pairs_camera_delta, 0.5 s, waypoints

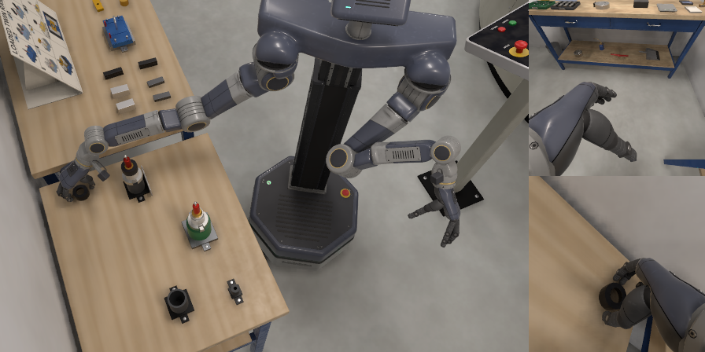R -606 52 1669, -5 47 88, -85 44 -29, 60, tips 15 9 124, 23 84 126, 6 84 125, -10 40 66, -22 39 60. L 467 151 1443, -47 69 55, -74 -65 19, 96, tips 15 12 123, 21 -106 124, 4 -106 125, -13 -107 122, -28 -104 102. Base. Camera 2366, 6 -47 -88

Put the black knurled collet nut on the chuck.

R: position x=+0 y=+0 z=+0 grip=-13 thumb thumb_x=+0 thumb_y=+7 thumb_z=+0 index index_x=+0 index_y=-7 index_z=+0 middle middle_x=+0 middle_y=-7 middle_z=+0 ring ring_x=+0 ring_y=+0 ring_z=+0 little little_x=+0 little_y=+0 little_z=+0 | L: rotation rx=-0.1 ry=-0.1 rz=+0.0 | base forward=+0 left=+0 turn_left=+0.0
